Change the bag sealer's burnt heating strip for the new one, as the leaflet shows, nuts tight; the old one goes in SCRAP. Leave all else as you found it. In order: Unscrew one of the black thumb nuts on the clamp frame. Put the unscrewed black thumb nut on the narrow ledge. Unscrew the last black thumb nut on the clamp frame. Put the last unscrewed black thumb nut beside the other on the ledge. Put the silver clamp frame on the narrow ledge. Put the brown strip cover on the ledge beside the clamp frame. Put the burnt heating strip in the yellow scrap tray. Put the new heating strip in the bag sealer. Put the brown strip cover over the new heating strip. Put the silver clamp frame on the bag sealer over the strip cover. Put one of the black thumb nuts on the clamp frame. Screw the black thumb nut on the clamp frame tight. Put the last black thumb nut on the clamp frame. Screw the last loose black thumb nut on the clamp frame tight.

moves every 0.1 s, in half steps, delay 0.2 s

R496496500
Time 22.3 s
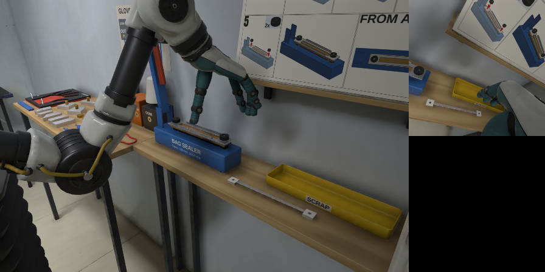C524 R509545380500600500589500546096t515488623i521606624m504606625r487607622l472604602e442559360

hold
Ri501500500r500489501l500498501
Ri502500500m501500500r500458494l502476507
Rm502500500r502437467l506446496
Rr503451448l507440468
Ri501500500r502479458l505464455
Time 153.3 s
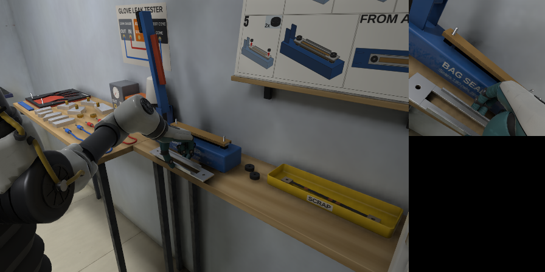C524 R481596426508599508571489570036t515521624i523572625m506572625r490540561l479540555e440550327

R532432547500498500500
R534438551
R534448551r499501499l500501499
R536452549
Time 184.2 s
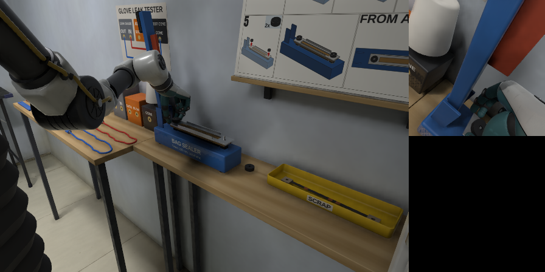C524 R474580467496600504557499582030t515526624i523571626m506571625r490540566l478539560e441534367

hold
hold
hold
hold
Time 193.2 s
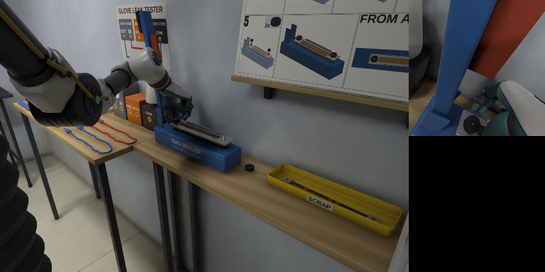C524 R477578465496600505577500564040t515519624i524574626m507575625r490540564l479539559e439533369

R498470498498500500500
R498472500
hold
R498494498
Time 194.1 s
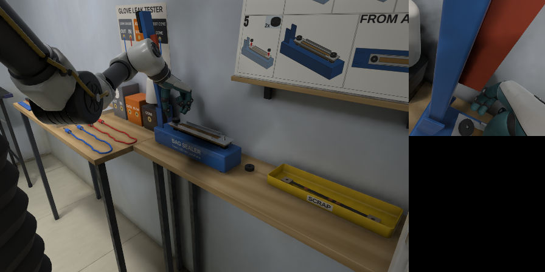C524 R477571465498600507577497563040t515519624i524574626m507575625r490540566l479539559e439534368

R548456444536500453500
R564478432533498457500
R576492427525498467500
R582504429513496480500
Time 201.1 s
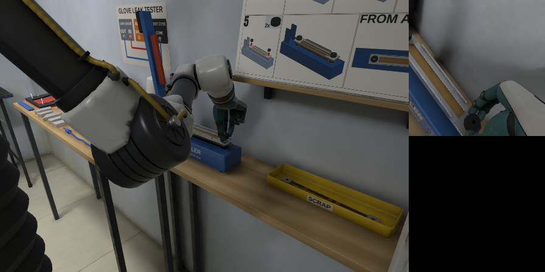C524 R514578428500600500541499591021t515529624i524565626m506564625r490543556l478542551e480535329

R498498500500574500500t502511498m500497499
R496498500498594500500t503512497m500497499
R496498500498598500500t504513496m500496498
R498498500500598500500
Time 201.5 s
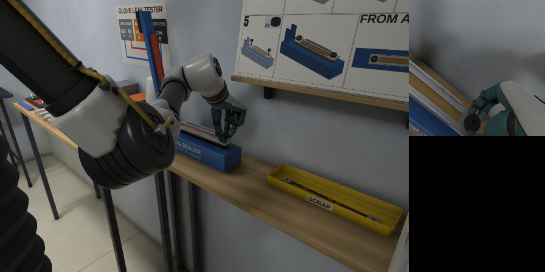C524 R514578428500600501570500572020t514528624i525564626m506563625r490543556l478542551e475538332

R498498500500590498500
R498496502498560498500
R498496502
hold
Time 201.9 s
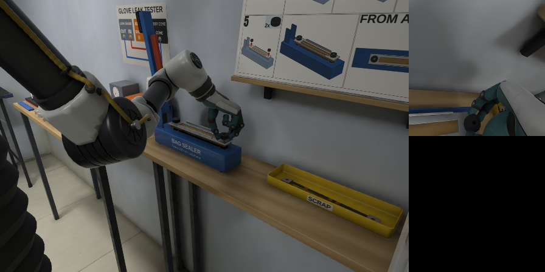C524 R514579428500600501599500515020t514528624i525563626m506563624r490543556l478542551e463540347

hold
Rt504511498i498493498m500498499
Rt501504500i499498500m500499500
Rt500499500i500501500m500501500
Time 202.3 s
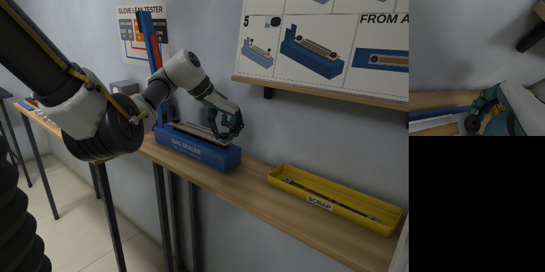C524 R514578428500600500599500510021t513527624i524564626m506563624r490543556l478542551e461539350

Rt500497500i500503500m500503500
Rt501495500i500505500m500505500
Rt502495500i500508500m500507501r500498504l501498503
Rt502497500i500505500r500499504l500499503
Rt501500500r500498507l500498505
R498496498500496500500
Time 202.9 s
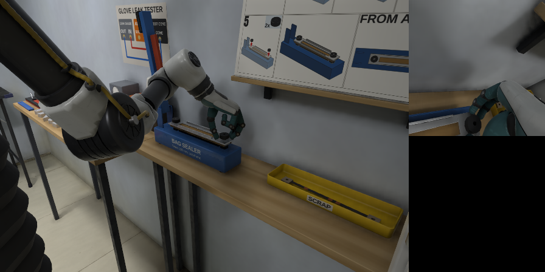C524 R514579429500600500599500510033t514522624i524571626m506570625r490541558l478541553e461539351

R498496498500472500500i499500499r500500503l500500502
R500496496500446500500r500500502l501500502
R500498496502430500500r500500502
R500496496502432500500r500500502l500500502
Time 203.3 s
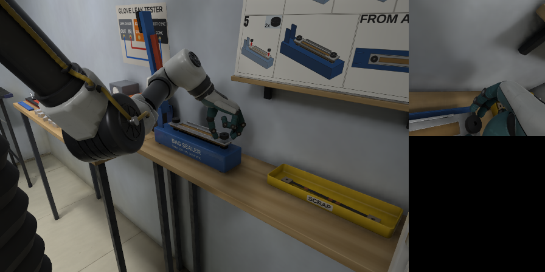C524 R514578429500600500598500518034t515522624i524571626m506571625r490540563l478540557e462539349

R498494498502456500500l500500502
R498494500r500500501
hold
R498498500500500500500
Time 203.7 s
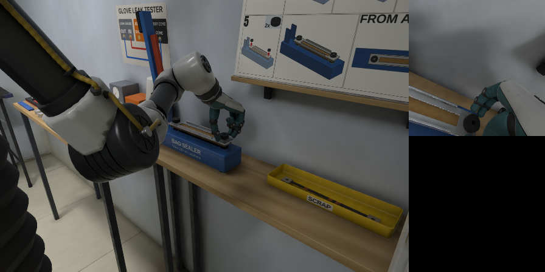C524 R514578428500600500581500558034t515522624i523572625m506571625r490541566l478540559e469540338

hold
R502498494
R515498473
R529496461
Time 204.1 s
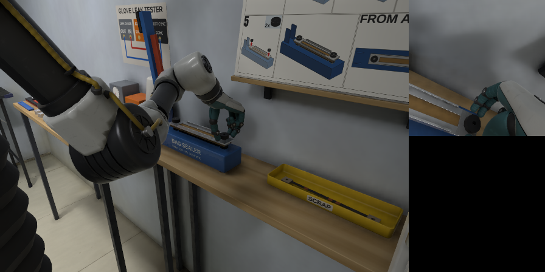C524 R514579429500600500581500558034t515522624i523572625m506571625r490540566l478539560e469540337

R530496493
R517496539
R482498563
R452498554
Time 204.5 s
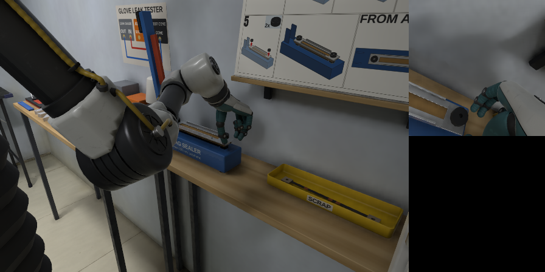C524 R519579424500600500581500558034t515522624i523572625m506571625r490540566l478539560e474538333

R435496524t509503500
R440494492t515509500
R472500451t506505500
R508498434t500501500
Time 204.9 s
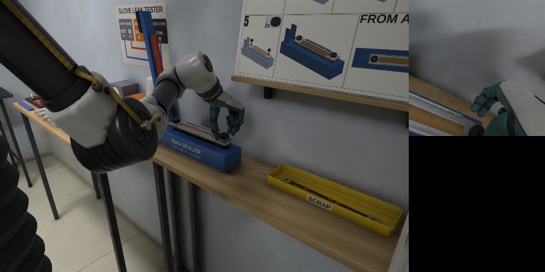C524 R511578433500600500581500559036t514520624i523572625m506571625r490540566l478539560e465541341

R542500441498502500500
R559502464m498488498
R550500506i498491499m499495499
R528496547i500497500m500499500
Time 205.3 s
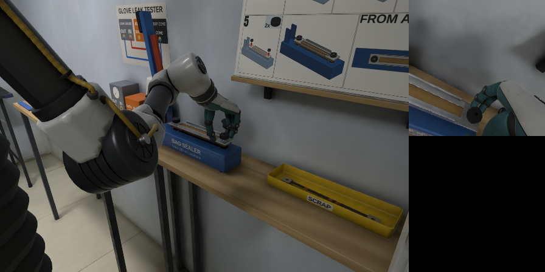C524 R513578425500600501581499559039t516523624i525579626m507575626r490540566l478539560e470541332

R488494564m500501500
R458496557i500501500
R439496530
R438494498t515509501
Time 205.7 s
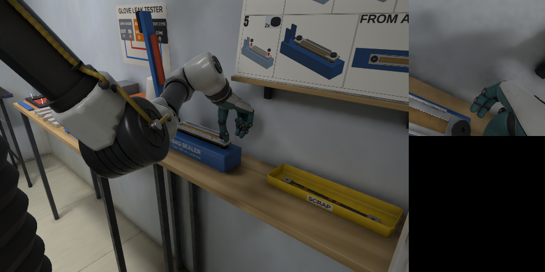C524 R518579430500600499582501558038t505518623i524571625m506571625r490540566l478539560e469539342

R466498455t506506500
R502498434t501501500
R538500439t499499500
R557502460t498499500i500498500m499489498
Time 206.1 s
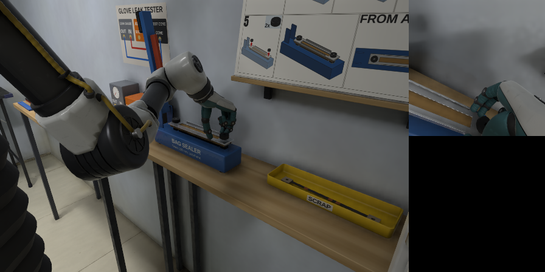C524 R509578429501600501581499558037t517523624i523572625m507579627r490540566l478539560e467542335

R552498500i498491500
R533494541m500499500
R494496564i500499500m500501500
R462498561i500501500
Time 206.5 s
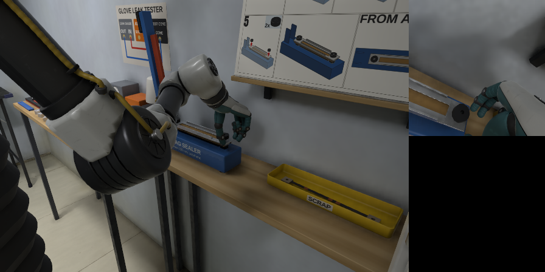C524 R519579423500600500581500558034t515522624i524572625m506571625r490540566l478539560e474539332

R439496534t506502500
R436496502t515508501
R463498461t509508500
R496498436t502502500
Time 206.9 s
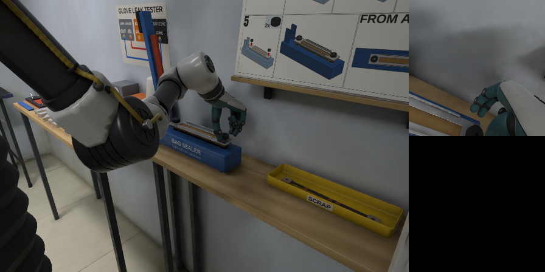C524 R514579433500600500581500558040t509516624i524571626m506571625r490540566l478539560e467539343

R532498437t499500500
R555500454t498499500m499489498
R554500494i498491499
R537496537m500499500
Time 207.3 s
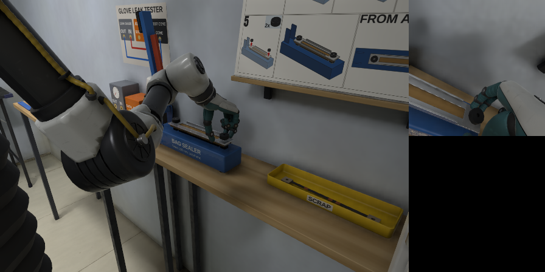C524 R512579425501600501581499558040t517523624i526579626m507577626r490540566l478539560e469541333

R502496562i500499500
R468496563i500501500
R441496538
R432496508t514507501
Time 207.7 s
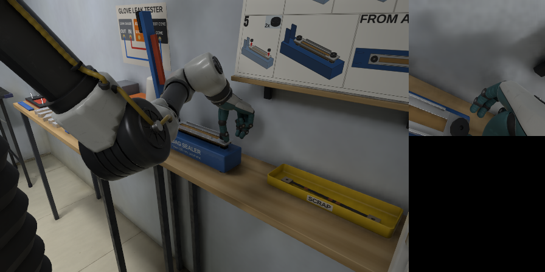C524 R520579429500600500582500558035t512520624i524570625m506571625r490540566l478539560e472538339

R457498467t511510500
R488498438t502503500
R528498437t499500500
R552502450m498490498
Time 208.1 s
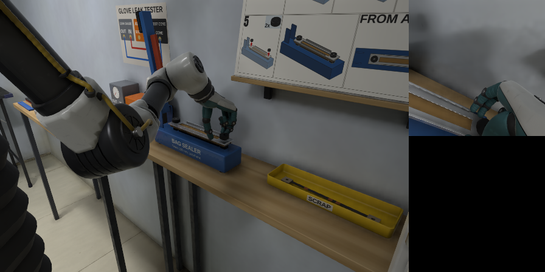C524 R509579431500600500581500558035t516523625i524572626m507572625r490540566l478539560e465541340

R558502486i498493499m499490498
R543496529m500498500
R506494560m500501500
R470496565
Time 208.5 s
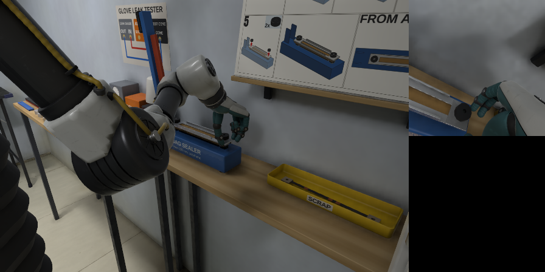C524 R519579424500600500581500558033t515523625i524571625m506570625r490540566l478539560e473538335

R443496542
R432496514t513504500
R451496476t514510500
R482500443t503503500
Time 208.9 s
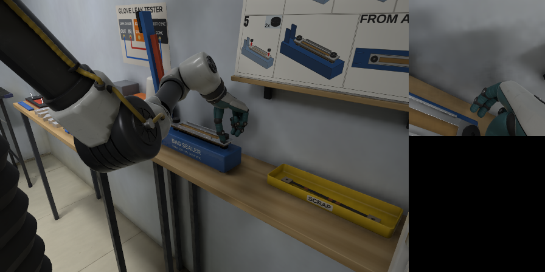C524 R513579433500600500581500558038t510518625i524571625m506571625r490540566l478539560e465540343

R524498435
R550502444t498499500m499491498
R557502478m499489498
R545496523i499494500m500498500
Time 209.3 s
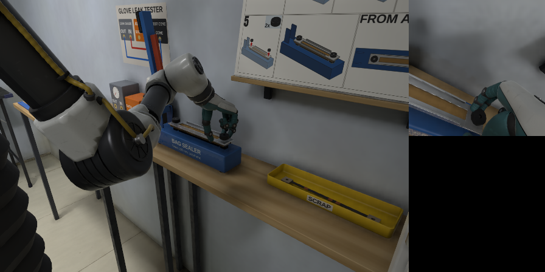C524 R513579425501600501581499558038t517523624i526578626m506575626r490540566l478539560e471540331

R512496558
R476496567i500501500
R448498548i500501500m500501500
R433496520t511504501
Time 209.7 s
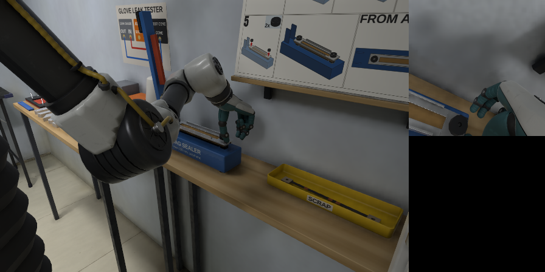C524 R520579428500600500581500558033t515522624i524570626m506570625r490540566l478539560e472538338

R449494480t514510500
R478498445t503504500
R518498435t501501500
R546502442t498499501
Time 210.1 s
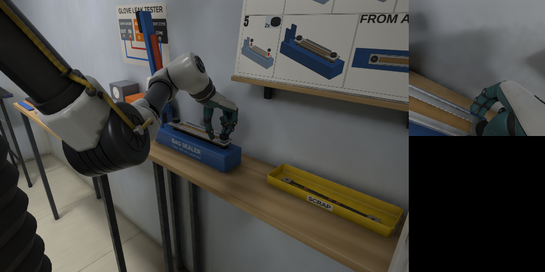C524 R510579432500600500581500558034t515522624i524572626m506571625r490540566l478539560e464541341

R557502474t499499500m499489498
R549498516i498492499m500497500
R518498553i499497499m500500501
R484496565i500499500m500501500
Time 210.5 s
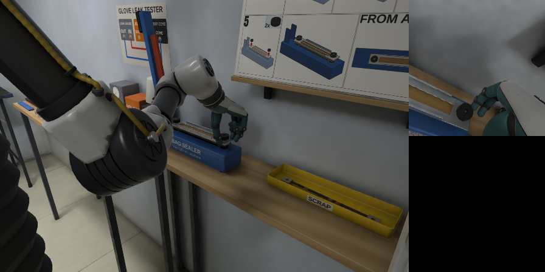C524 R517579423500600500581500558034t516522625i524572626m506571625r490540566l478539560e473540331

R455496543i500501500
R444494514t514502501
R466494489t518506501i500501500
R501496474
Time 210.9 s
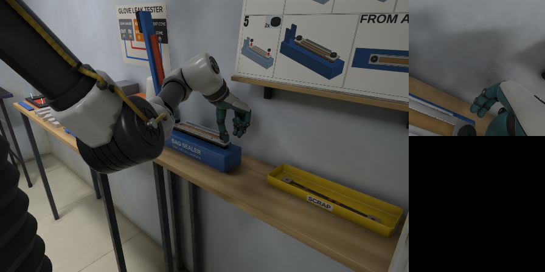C524 R516580431500600499581500558039t504517624i523570625m506571625r490540566l478539560e467540341

R513498478t500501500
Rt497500500
hold
Rt498499500
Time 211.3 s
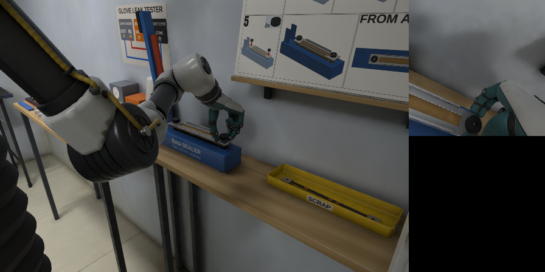C524 R514580429500600500581500558033t518523624i523571625m506571625r490540566l478539560e469540338

R498496496
R513496476
R529496463
R530498493
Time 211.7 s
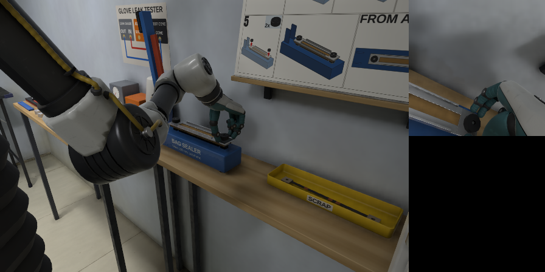C524 R515580428500600500582500558033t515522624i523571625m506571625r490540566l478539560e469540337

R517496539
R484496561
R452498554
R435496526t509504500
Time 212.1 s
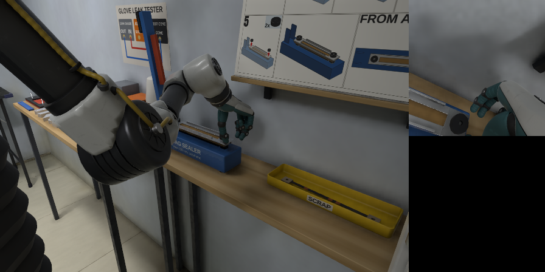C524 R520579429500600500582500558036t512520624i523571625m506571625r490540566l478539560e471538341

R440496492t514510501
R472500451t505505500
R506498434t502501500
R540500441t499499500
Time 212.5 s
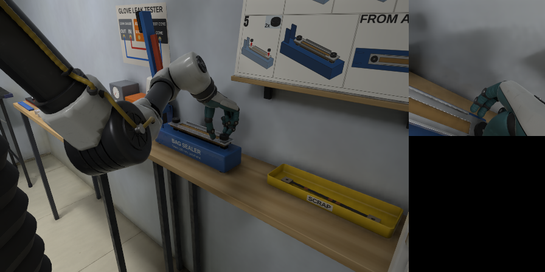C524 R509579431500600500581500558034t516523624i523572625m506572625r490540566l478539560e465542338

R557502462m499489498
R550498504i498491499
R530498545t499500500m500499500
R490496566i500499500m500501500
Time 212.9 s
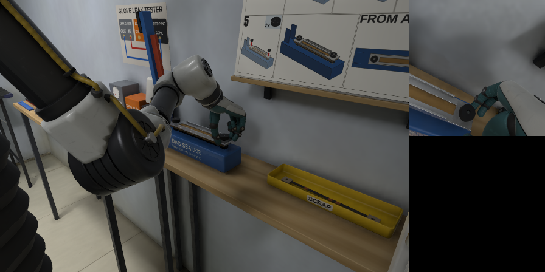C524 R516579423500600500581499558035t516523624i524573625m506571625r490540566l478539560e472540331

R460496559i500501500
R441496530t505509499
R442494496t510513500
R468498455
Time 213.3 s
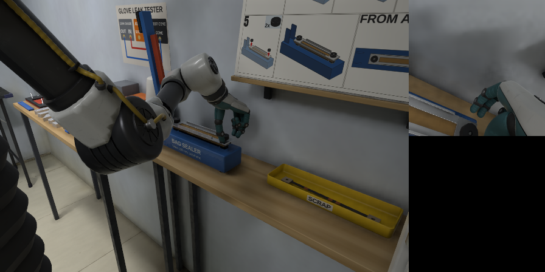C524 R516580432500600499581501558043t507513624i523570625m506571625r490540566l478539560e468539343

R498496436t502501500
R532500439t500498500
R555500458t499497500m498486497
R554500494i498493499m498484496
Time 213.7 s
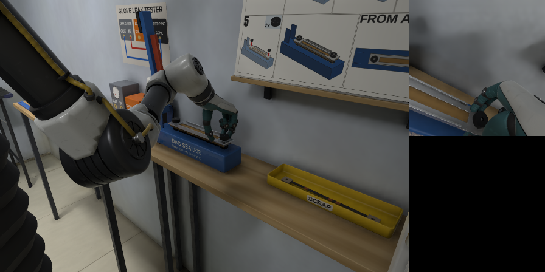C524 R510579428501600501581499558038t516525624i524573625m508583627r490540566l478539560e467542335

R535496535t499499500i499494499m499494499
R498496562i500499500m500501501
R464496563m500503501
R443496538t504508500
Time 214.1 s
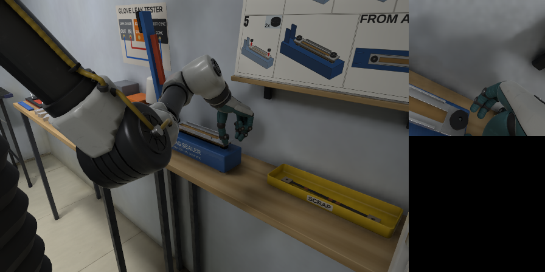C524 R520580426500600500581500558033t515521624i524571625m506568624r490540566l478539560e473539336

R440494504t510512500i500501500
R463498461t505509499
R490498436t502502499
R528500435t501499500
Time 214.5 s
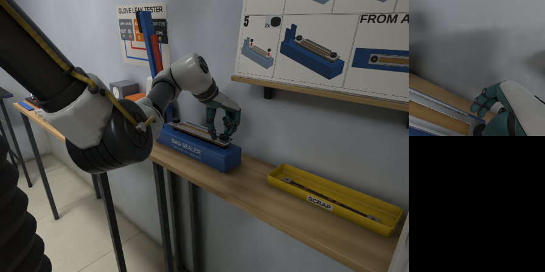C524 R511580433500600500581500558034t514522624i524571625m506571625r490540566l478539560e465541343

R550500452t499497500m499487497
R556500486t499498501i498493500m499484497
R539496529i499494500m500494499
R506496560m500501501
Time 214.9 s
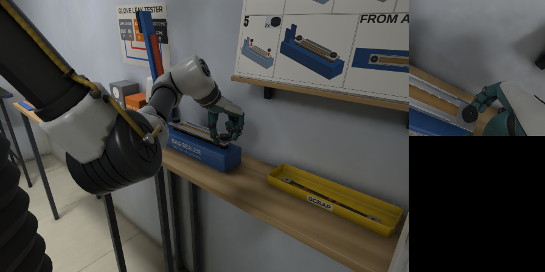C524 R515580424500600500581499558037t516524624i525576626m507575626r490540566l478539560e472540331

R470496565i500500499
R441496546i500501500
R429494516t519502502m500501500
R443496478t523504502
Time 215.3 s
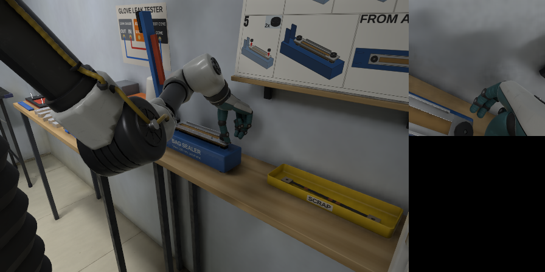C524 R519580430500600499581500558034t499521623i524570625m506570625r490540566l478539560e470538342

R482498443t508503500
R524500435t500501500
R552500446t497500500m498487497
R559502478t497500500m498484496
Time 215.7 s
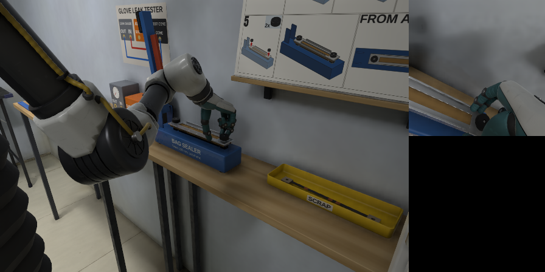C524 R509579429501600501581499558040t519522625i524572626m508582628r490540566l478539560e465542337

R545498521i498494499m499489497
R510496556m500499500
R476496567i500500499m500503501
R444496548t505501500i500501500
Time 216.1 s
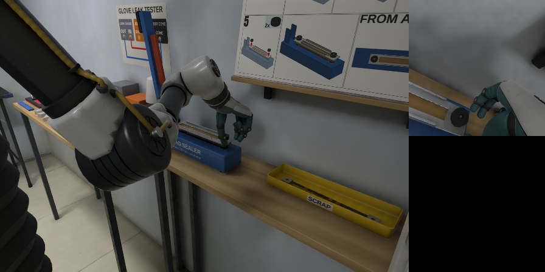C524 R520580425500600500581500558032t516522625i524571626m506568624r490540566l478539560e473539334

R429494522t516503501
R439496482t522503502
R476498447t510504500
R520498435t502501500
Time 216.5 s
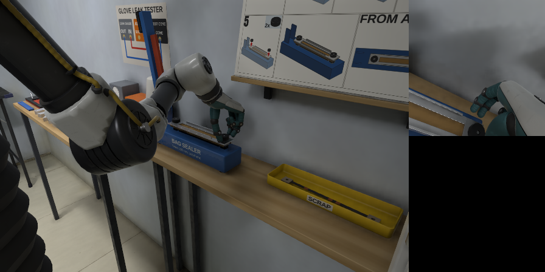C524 R512580433500600500581500559036t509520624i523571625m506571625r490540566l478539560e465540343

R550502442t498499500
R563502470t497499500m498487498
R550498510i498493499
R518496549i500497500m500499500
